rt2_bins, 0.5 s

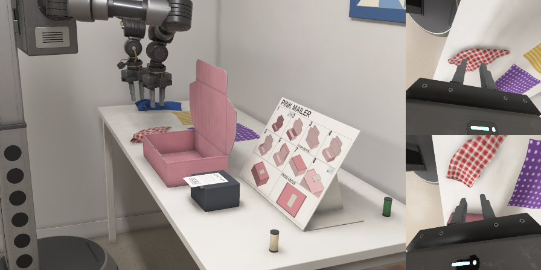R 436 -172 943, 2 8 -100, 98 18 3, 31. L 408 -24 942, 5 -7 -100, 98 18 3, 31. Base. Camera -320 -2012 1412, 44 85 -29, 89 -46 1

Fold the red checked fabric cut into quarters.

0 127 127 128 128 128 128 183 128 127 128 128 128 128 184 128 128 134
